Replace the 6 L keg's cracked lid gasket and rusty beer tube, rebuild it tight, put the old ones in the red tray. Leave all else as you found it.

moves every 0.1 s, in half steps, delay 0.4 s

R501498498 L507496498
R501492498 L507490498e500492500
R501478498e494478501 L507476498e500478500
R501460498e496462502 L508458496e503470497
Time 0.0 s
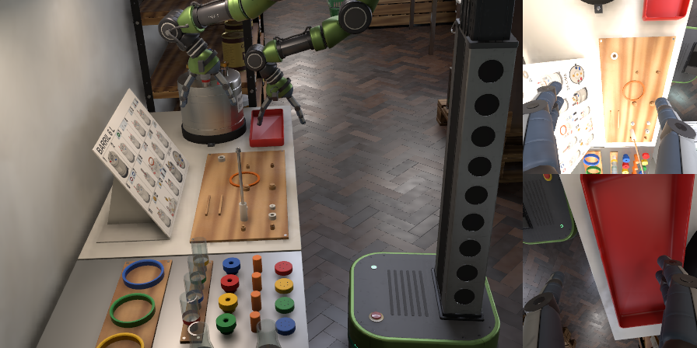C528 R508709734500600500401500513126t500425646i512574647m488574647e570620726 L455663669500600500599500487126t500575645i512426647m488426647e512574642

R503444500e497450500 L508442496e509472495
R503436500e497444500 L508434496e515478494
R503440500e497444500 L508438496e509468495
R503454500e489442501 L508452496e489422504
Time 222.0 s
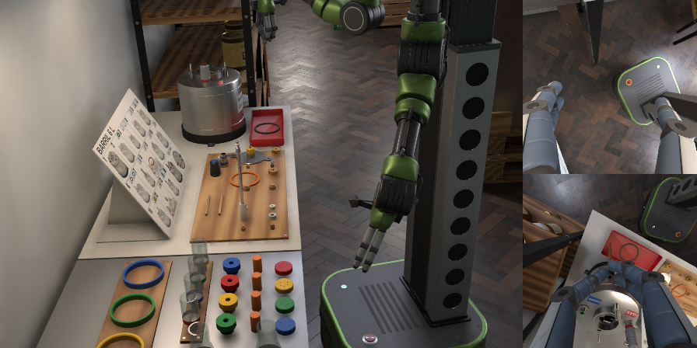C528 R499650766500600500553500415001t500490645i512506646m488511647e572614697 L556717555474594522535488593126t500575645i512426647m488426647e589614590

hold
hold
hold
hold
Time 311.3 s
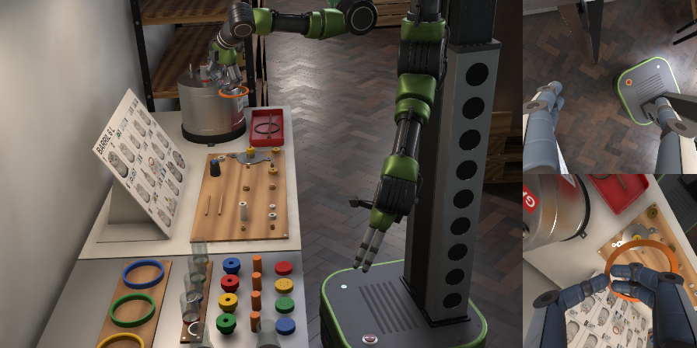C528 R466660695494600504577507437001t500491629i512509631m488508631e567614700 L556717555474594522535488593126t500575645i512426647m488426647e589614590

R482442624502532501500
R466452624503526500500
R453462624501522498500
R437474619
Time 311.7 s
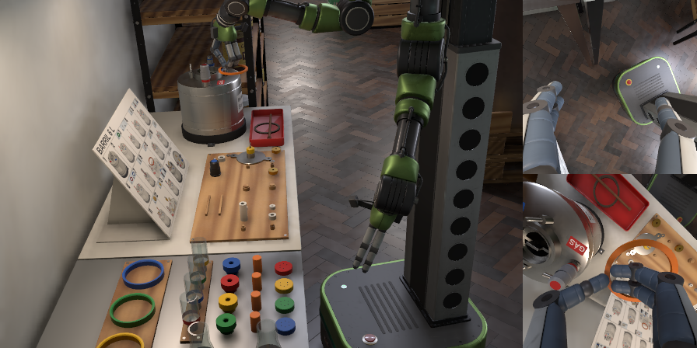C528 R466649715495600504562506422001t500491629i512509631m488508631e564614700 L556717555474594522535488593126t500575645i512426647m488426647e589614590

R425484614500508500500
R417500608
R419516599502502501500
R438554573
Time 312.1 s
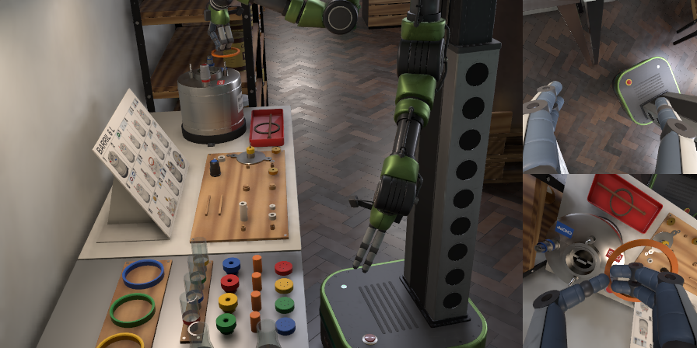C528 R460642732496600505552506415001t500491629i512509631m488508631e555614702 L556717555474594522535488593126t500575645i512426647m488426647e589614590

R461588545
R484604520
R495596506
R503570500
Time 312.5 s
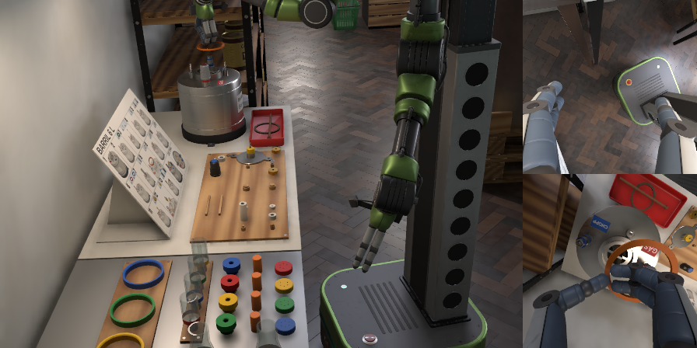C528 R446644751497600505550506413001t500491629i512509631m488508631e537609709 L556717555474594522535488593126t500575645i512426647m488426647e589614590

R504548498
R503530497
R501518498
R501510498
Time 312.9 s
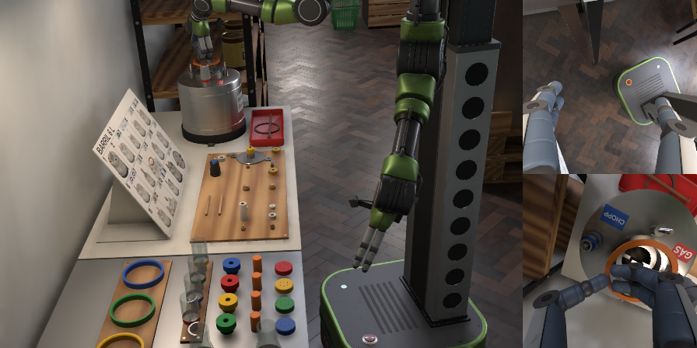C528 R443660754497600506550506413001t500491629i512509631m488508631e537608710 L556717555474594522535488593126t500575645i512426647m488426647e589614590

R504504498
R507500495
R506500492
R505498494
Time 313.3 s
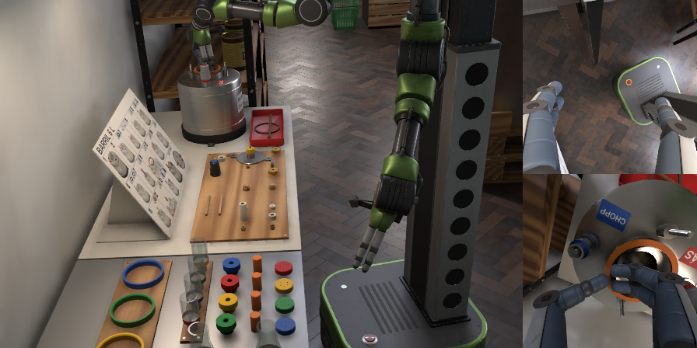C528 R443664754496600506550507413001t500490629i512509631m488508631e537608710 L556717555474594522535488593126t500575645i512426647m488426647e589614590

hold
hold
hold
hold
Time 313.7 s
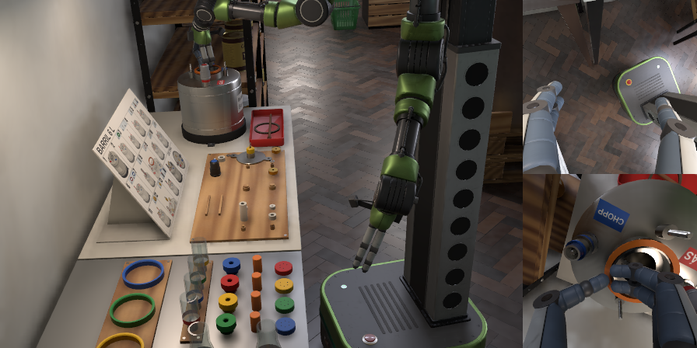C528 R444664753496600506550507414001t500490629i512509631m488508631e538609710 L556717555474594522535488593126t500575645i512426647m488426647e589614590

hold
R503498500
R504498498
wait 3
Rt500503498i500497498m500498498
Rt500499500i500499500m500499500
Rt500498500i500502500m500502500
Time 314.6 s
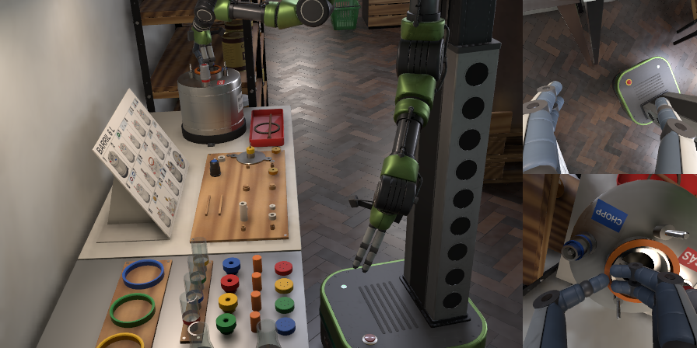C528 R444664752496600506550507413001t500490629i512509631m488508631e538609709 L556717555474594522535488593126t500575645i512426647m488426647e589614590

Rt500497500i500503500m500503500
Rt500494500i500506500m500507500
Ri500506500m500507500
Rt500496500
hold
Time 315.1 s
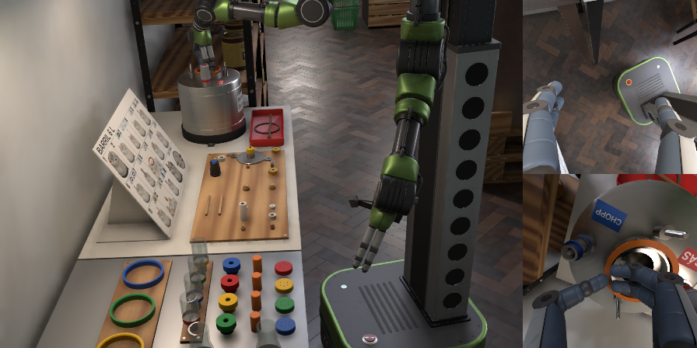C528 R444664752496600506550507413002t500489629i512509631m488508631e538609709 L556717555474594522535488593126t500575645i512426647m488426647e589614590

hold
hold
hold
hold
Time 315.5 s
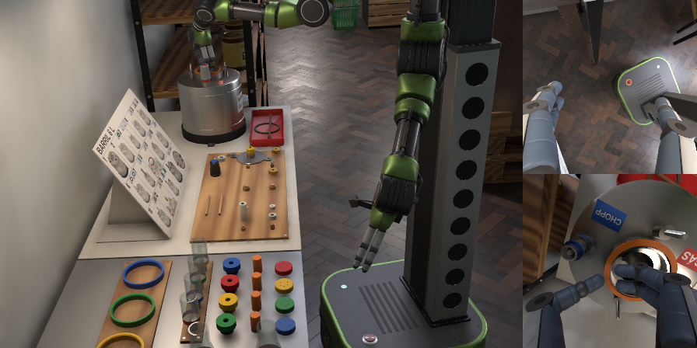C528 R444664752496600506550507413015t500484629i512515631m488515631e538609709 L556717555474594522535488593126t500575645i512426647m488426647e589614590

R503496500
R501492498
R501484498
R503476497
R504458495500498500500
R508444491498496499500
R516430477495492496500
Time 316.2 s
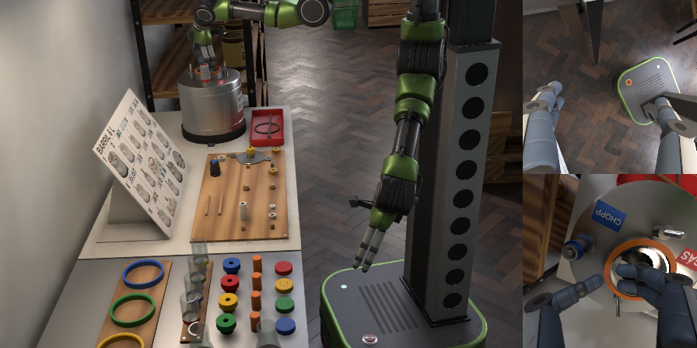C528 R444663752496600506550507413015t500483629i512516631m488516631e538609709 L556717555474594522535488593126t500575645i512426647m488426647e589614590

R523426465492488494500
R526432459492488494500
R522444464491488495500
R516464477
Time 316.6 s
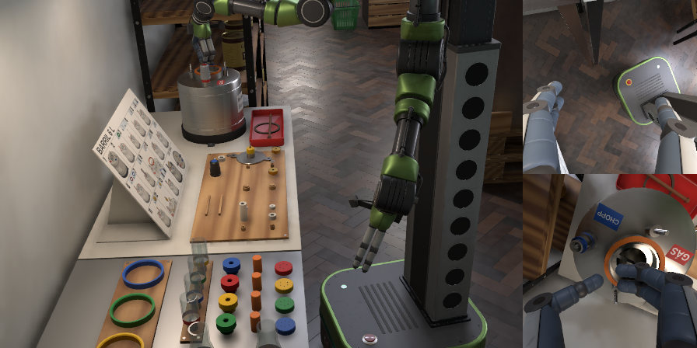C528 R445656751497600505551506414015t500483629i512516631m488516631e538609709 L556717555474594522535488593126t500575645i512426647m488426647e589614590

R510482488
hold
R503498500
hold
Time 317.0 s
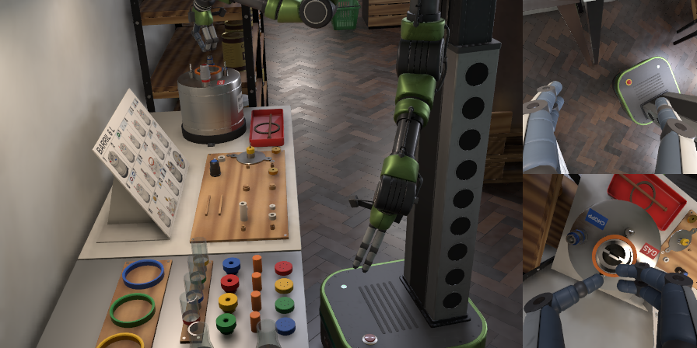C528 R448646745499600501557501418015t500483629i512516631m488516631e540610708 L556717555474594522535488593126t500575645i512426647m488426647e589614590

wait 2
Rt500499501
Rt500493507i500507506m500507506
Rt500475516i500525515m500524515
Rt500455517i500540517m500540517
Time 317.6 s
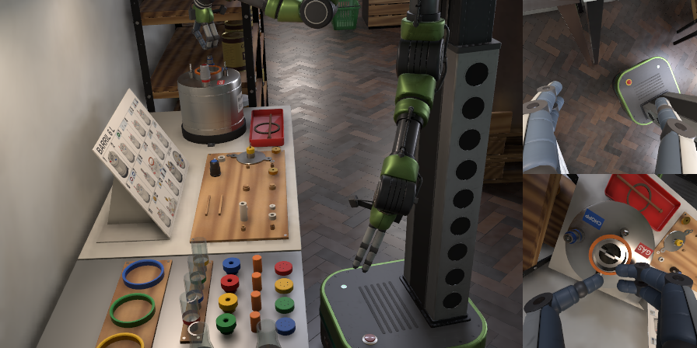C528 R449645744500600500557500418015t500483629i512516631m488516631e540610708 L556717555474594522535488593126t500575645i512426647m488426647e589614590

Rt500453510i500546510m500546510
hold
Rt500482497i500522498m500522498
Rm500510498
hold
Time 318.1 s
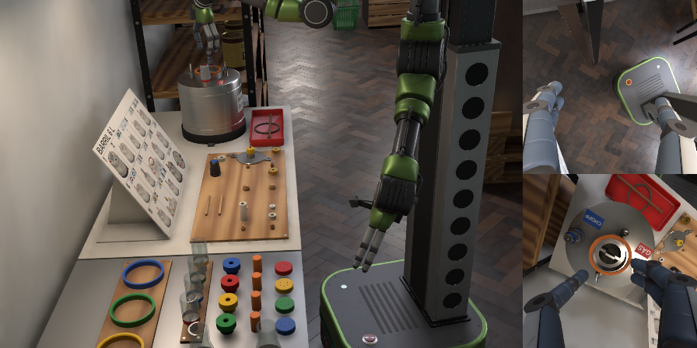C528 R449645744500600500557500418092t500443648i512552649m488552649e540610708 L556717555474594522535488593126t500575645i512426647m488426647e589614590

R504494498t500503500i500496500m500497500
R513476487500504500500t500512500i500488500m500489500
R527456470498506499500t500512500m500489500
R551458444498510499500t500511499i500490499m500490499
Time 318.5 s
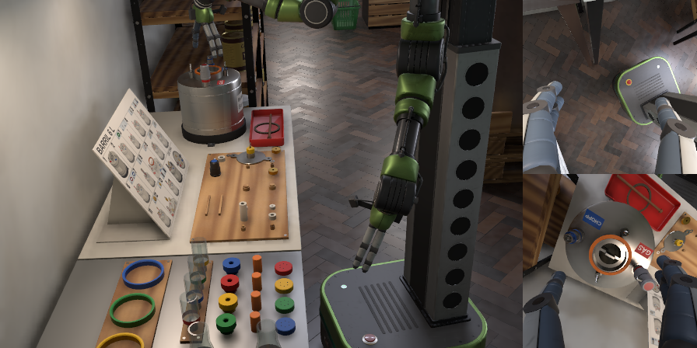C528 R449645744500600500557500418126t500426645i512574647m488573647e540610708 L556717555474594522535488593126t500575645i512426647m488426647e589614590

R574470418497514497500t500511499i500490499m500490499
R589490403497516497500t500512500i500489500m500489500
R594502394497516497500t500512500i500488500m500488500
R593516392497514497500t500513500i500487500m500488500
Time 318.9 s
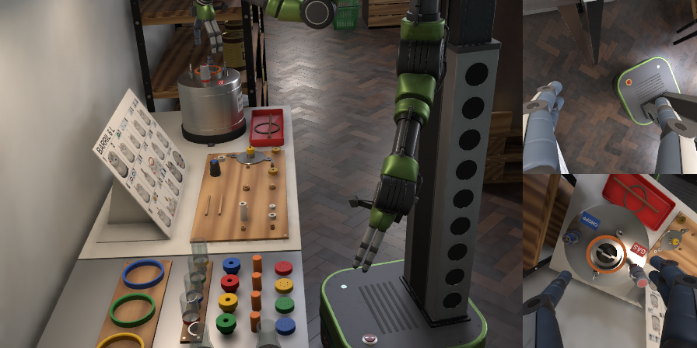C528 R452641741500600499555500416106t500438646i512562647m488561647e542610707 L556717555474594522535488593126t500575645i512426647m488426647e589614590

R588530391497514497500t500512500i500488500m500489500
R579546394496516499500t500512500i500488500m500488500
R569562396496516499500t500512500i500488500m500488500
R555580403496516499500t500505500i500490500m500489500
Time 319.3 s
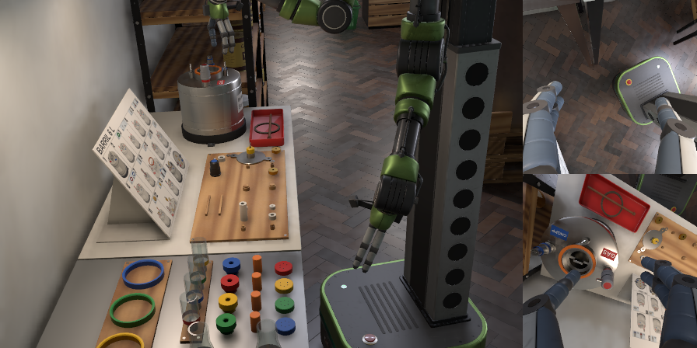C528 R466640724500600498547498412078t500452645i512548647m488548647e555614702 L556717555474594522535488593126t500575645i512426647m488426647e589614590

R545594410497516497500t500505500i500495500m500495500
R530606419497514497500t500501500i500499500m500499500
R519616425497514497500t500506499i500497499m500497499
R510622431496514499500t500502500i500498500m500498500
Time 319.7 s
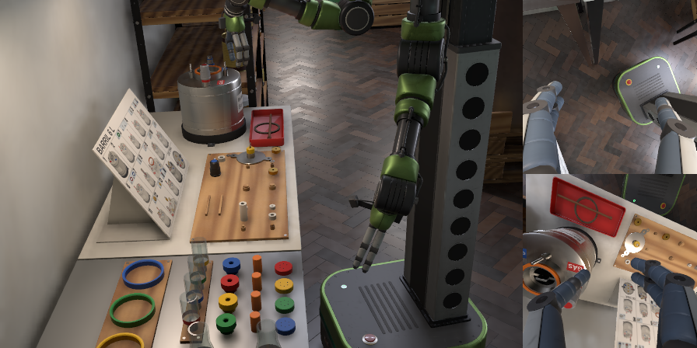C528 R478649707501600497540497408052t500466645i512534647m488535647e568614700 L556717555474594522535488593126t500575645i512426647m488426647e589614590

R505626437496514499500t500506499i500495499m500495499
R502626440497512500500t500499500i500499500m500499500
R502626447497512500500
R503618456497510500500
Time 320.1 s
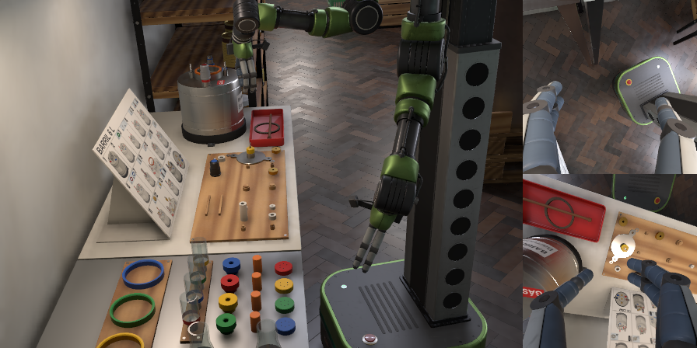C528 R482667694502600496532495405045t500469645i512531646m488531646e570614701 L556717555474594522535488593126t500575645i512426647m488426647e589614590

R502606468497510500500
R502584481
R502562491
R503536497
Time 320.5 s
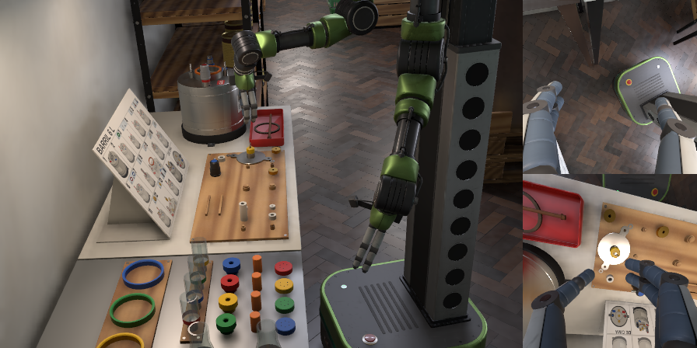C528 R482688685502600494525494403044t500469645i512530646m488530646e565614699 L556717555474594522535488593126t500575645i512426647m488426647e589614590

hold
R502504501500502500500
hold
hold
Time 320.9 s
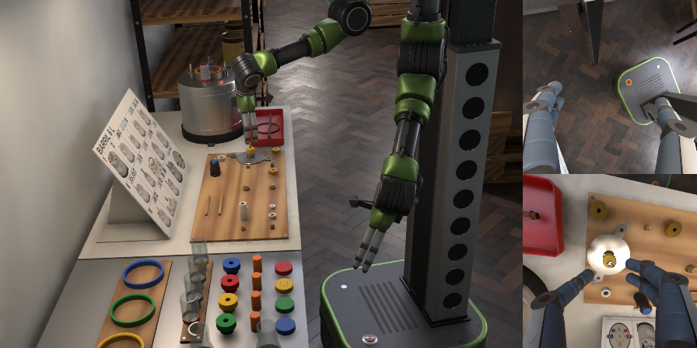C528 R482700682502600494522493403044t500469645i512530646m488530646e561614697 L556717555474594522535488593126t500575645i512426647m488426647e589614590

hold
hold
R503514503
R504530501
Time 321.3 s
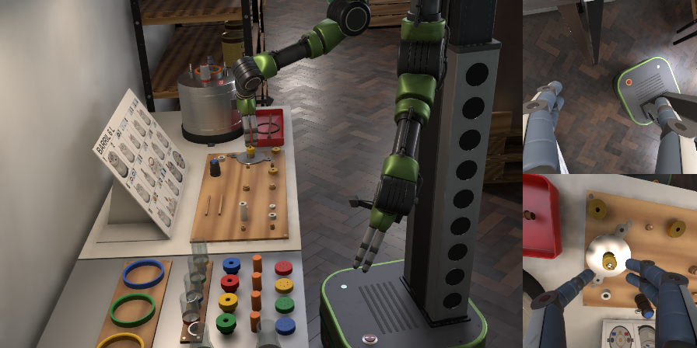C528 R482701682502600494522493403044t500469645i512530646m488530646e561614697 L556717555474594522535488593126t500575645i512426647m488426647e589614590

R504548501
R503556500
R503550500
R502536501
hold
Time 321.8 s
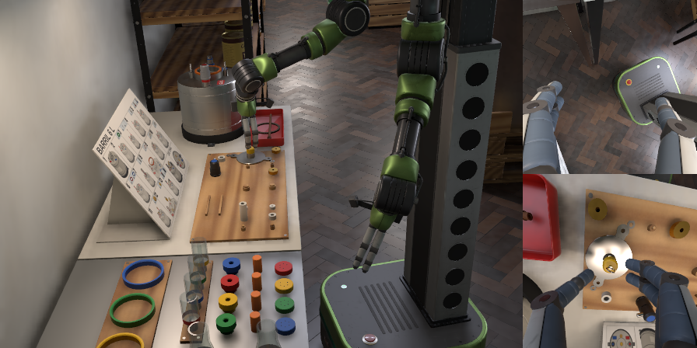C528 R482705682502600494522493403044t500469645i512530646m488530646e559614697 L556717555474594522535488593126t500575645i512426647m488426647e589614590

R502508501
hold
R502500501
hold
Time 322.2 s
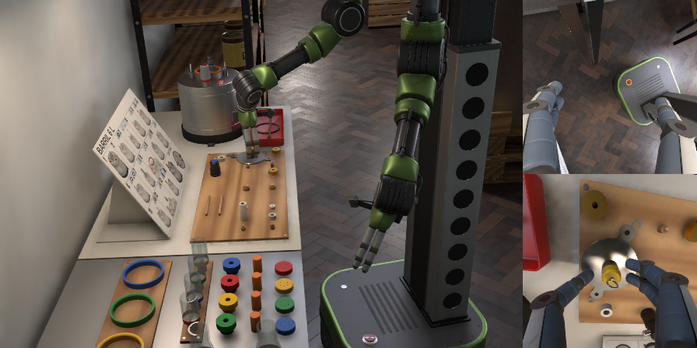C528 R482712682502600494522493403044t500469645i512530646m488530646e556614696 L556717555474594522535488593126t500575645i512426647m488426647e589614590

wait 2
Rt500503500i500497500m500496500
Rt500504500i500496500
Rm500496500
Rt500504500i500496500m500496500
Rt500504501i500496501m500496501
Rm500496501
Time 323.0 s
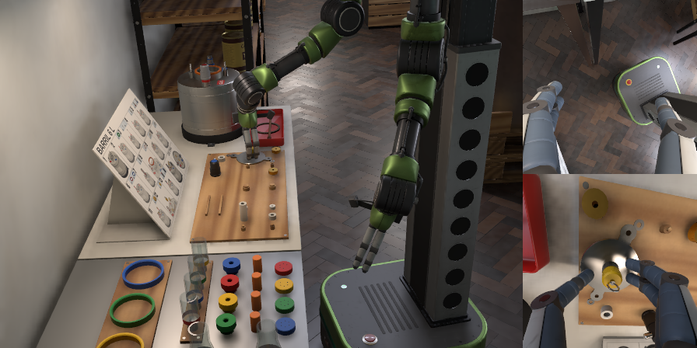C528 R482712682502600494522493403042t500470645i512529646m488529646e556613696 L556717555474594522535488593126t500575645i512426647m488426647e589614590

Rt500504500i500496500m500495500
Rt500505500i500495500m500494500
Rt500506500i500494500m500494500
Rt500505500i500495500m500495500
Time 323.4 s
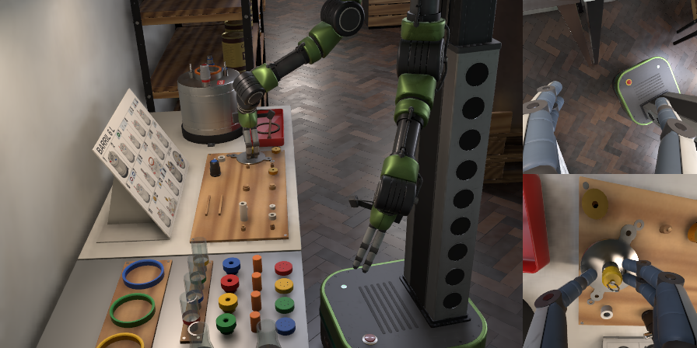C528 R482712682502600494522493403032t500475645i512524647m488524647e556614696 L556717555474594522535488593126t500575645i512426647m488426647e589614590

Rt500505500i500495500m500494500
Rt500505500i500495500m500499500
Rt500501500i500499500m500498500
Rt500507497i500495498m500494497
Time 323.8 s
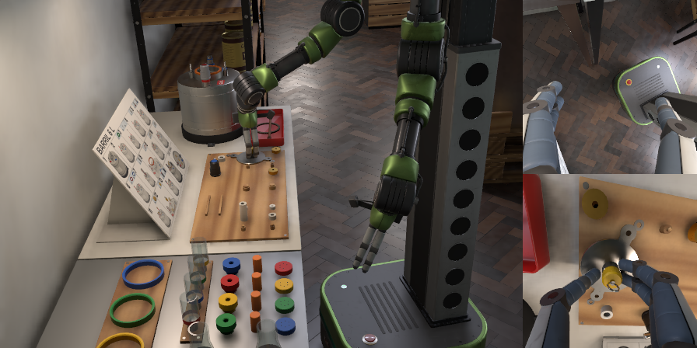C528 R482712682502600494522493403021t500480646i512519647m488518647e556613696 L556717555474594522535488593126t500575645i512426647m488426647e589614590

Rt500511495i500492496m500489496
Rt500512495i500491496
Ri500491497
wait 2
R502494501
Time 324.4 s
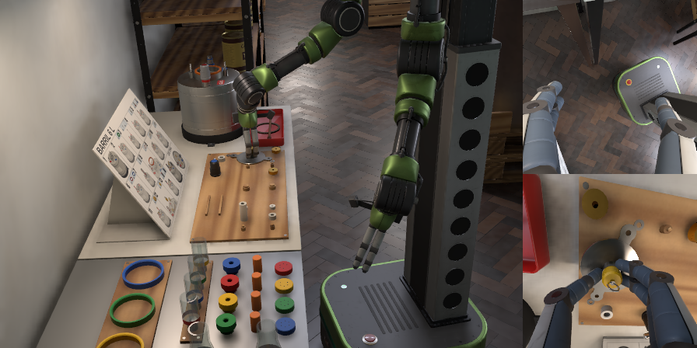C528 R482712682502600494522493403016t500483645i512516646m488516647e556614696 L556717555474594522535488593126t500575645i512426647m488426647e589614590

R502492501
R502484501
R502476501
R502464501
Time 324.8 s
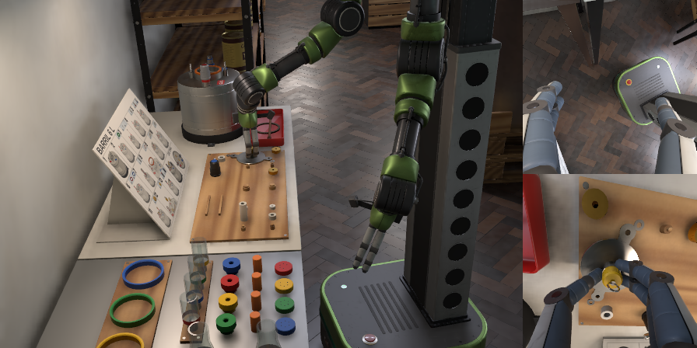C528 R482712682502600494522493403015t500483645i512516646m488516647e556614696 L556717555474594522535488593126t500575645i512426647m488426647e589614590

R502450501t500512495i500490496m500489496
R502442501t500513495i500489496m500488496
R502440501t500515494i500488495m500487495
R503456500i500487495
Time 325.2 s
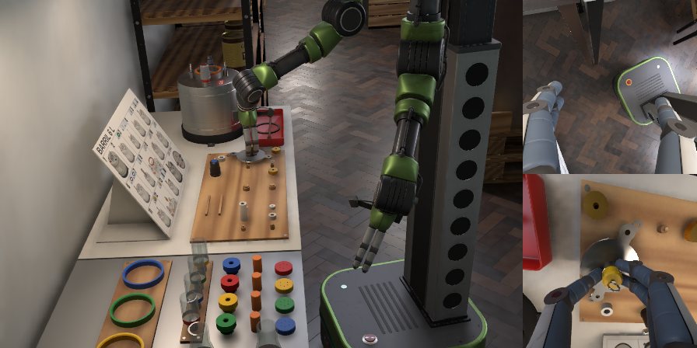C528 R482709682502600494522493403015t500483645i512516647m488516647e557614696 L556717555474594522535488593126t500575645i512426647m488426647e589614590

Rm500487495
hold
hold
hold
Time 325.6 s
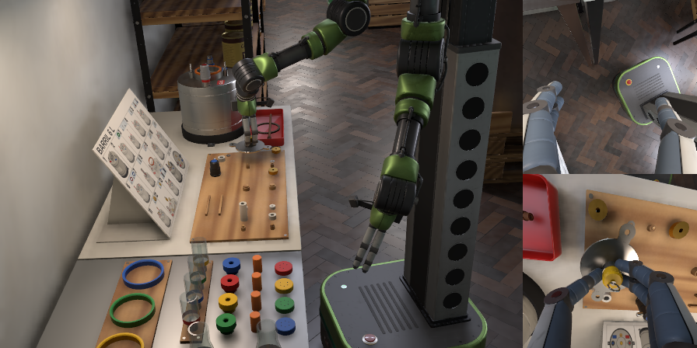C528 R482701682502600494522493403015t500484645i512515646m488515647e560614697 L556717555474594522535488593126t500575645i512426647m488426647e589614590

hold
hold
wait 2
R500498503
hold
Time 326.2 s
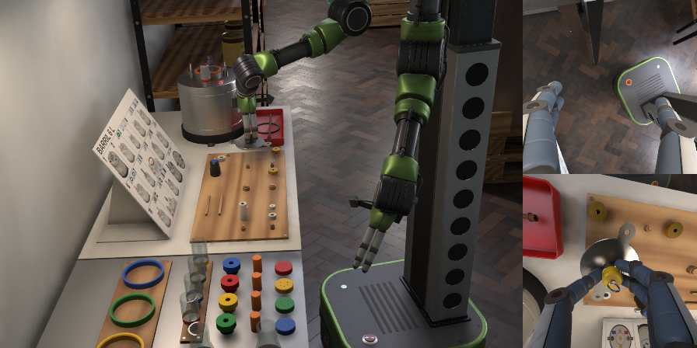C528 R482700682502600494522493403015t500484645i512515646m488515647e561614698 L556717555474594522535488593126t500575645i512426647m488426647e589614590

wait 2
R502466504499498502500
R501434508499496502500
R502398520500494500500
R502382532500494500500
R502372545500494500500
R503372554500492500500
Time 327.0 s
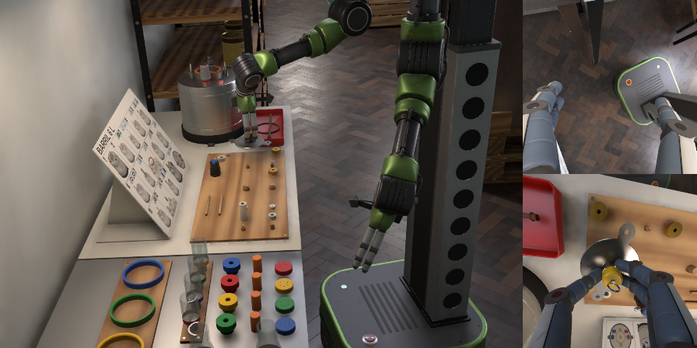C528 R482698682501600493522493403015t500484645i512515646m488515647e562614698 L556717555474594522535488593126t500575645i512426647m488426647e589614590

R502372558500492500500
R501376562500492500500
R497378567500492500500
R489382574501492498500
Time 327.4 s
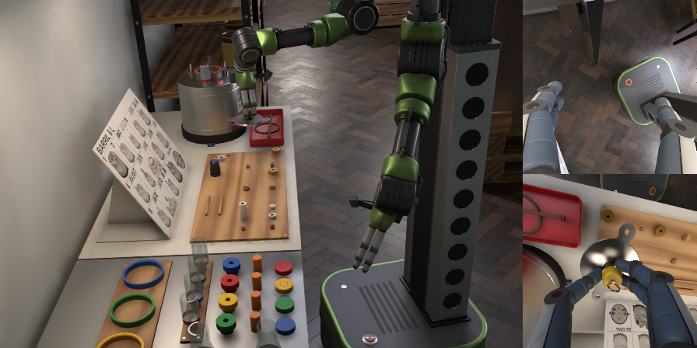C528 R482676689501600493526493404014t500484645i512515646m488515647e568614700 L556717555474594522535488593126t500575645i512426647m488426647e589614590

R478390580501490498500
R467400589500490500500
R453416596500490500500
R441432601502490501500
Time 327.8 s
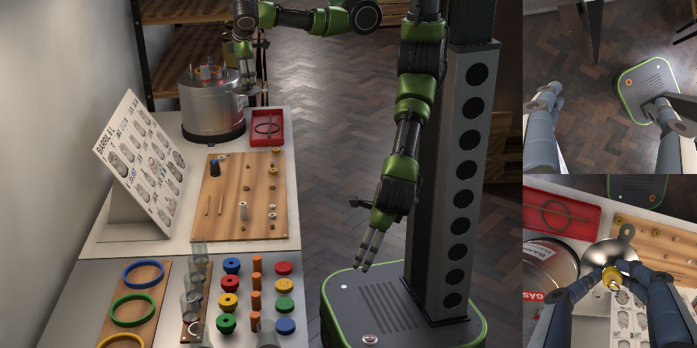C528 R481657699502600493531493405014t500484645i512515646m488515647e570614701 L556717555474594522535488593126t500575645i512426647m488426647e589614590

R428448604502490501500
R421464606502490501500
R417476605502492501500
R413486604502492501500
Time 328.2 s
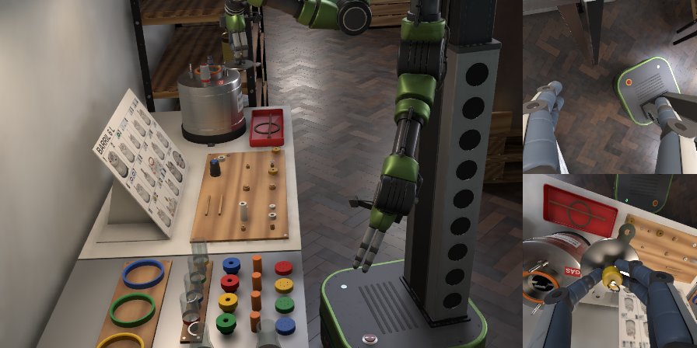C528 R474642714503600493536492407014t500484645i512515646m488515647e560614700 L556717555474594522535488593126t500575645i512426647m488426647e589614590

R414504600502492501500
R420524592502490501500
R440548570
R463564545502494501500
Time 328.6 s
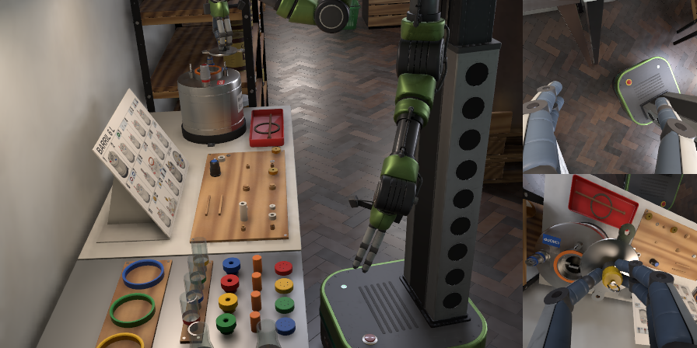C528 R461638731503600493541493409014t500484645i512515646m488515647e546612704 L556717555474594522535488593126t500575645i512426647m488426647e589614590

R484562520
R497548507
R501528498
hold
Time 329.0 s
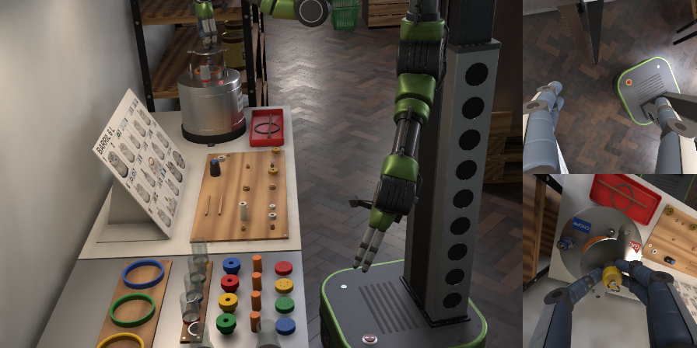C528 R449644744504600494545493411014t500484645i512515646m488515647e536608709 L556717556474594522535488593126t500575645i512426647m488426647e589614590

R501502498
hold
hold
hold
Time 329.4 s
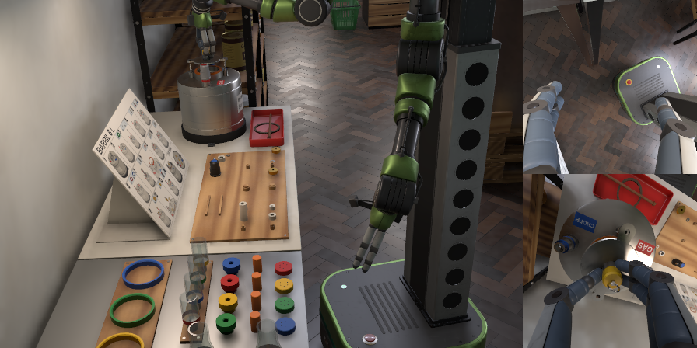C528 R448651745503600494545493411014t500484645i512515646m488515647e537608709 L556717555474594522535488593126t500575645i512426647m488426647e589614590

hold
hold
hold
R504494498
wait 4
R503500500
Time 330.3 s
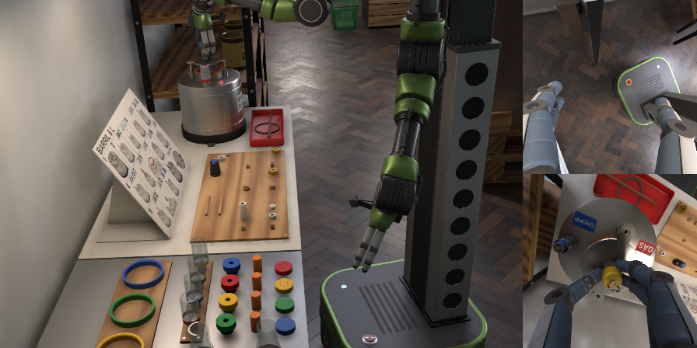C528 R448651745503600494545493411014t500484645i512515646m488515647e537609709 L556717555474594522535488593126t500575645i512426647m488426647e589614590

R503504500
R503508500
R503510500
R503510500
R503512500
